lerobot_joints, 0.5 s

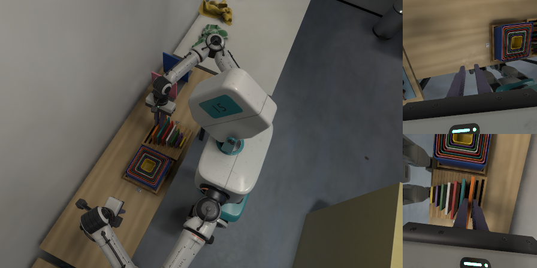R joints 104 39 -101 111 103 -73 -19, 415 -92 999, 0 20 -98, 100 -3 -1, 12. L joints 90 85 -67 115 110 -104 35, 345 365 1088, 0 -21 -98, 0 -98 21, 24. Torso joints 400. Base. Camera 94 427 2172, 9 -43 -90, -91 -39 10
{"right_j1.pos": 103.9, "right_j2.pos": 38.7, "right_j3.pos": -101.4, "right_j4.pos": 110.9, "right_j5.pos": 103.4, "right_j6.pos": -72.7, "right_j7.pos": -18.7, "right_grip.pos": 9, "left_j1.pos": 90.1, "left_j2.pos": 85.0, "left_j3.pos": -67.3, "left_j4.pos": 114.6, "left_j5.pos": 110.5, "left_j6.pos": -103.9, "left_j7.pos": 34.6, "left_grip.pos": 19, "t1.pos": 400.1, "forward.pos": 0.0, "left.pos": 0.0, "turn_left.pos": 0.0}

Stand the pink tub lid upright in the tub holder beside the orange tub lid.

{"right_j1.pos": 107.1, "right_j2.pos": 40.1, "right_j3.pos": -98.4, "right_j4.pos": 110.2, "right_j5.pos": 107.2, "right_j6.pos": -77.0, "right_j7.pos": -17.5, "right_grip.pos": 9, "left_j1.pos": 90.1, "left_j2.pos": 84.9, "left_j3.pos": -67.3, "left_j4.pos": 114.6, "left_j5.pos": 110.5, "left_j6.pos": -103.9, "left_j7.pos": 34.7, "left_grip.pos": 19, "t1.pos": 400.0, "forward.pos": 0.0, "left.pos": 0.0, "turn_left.pos": 0.0}
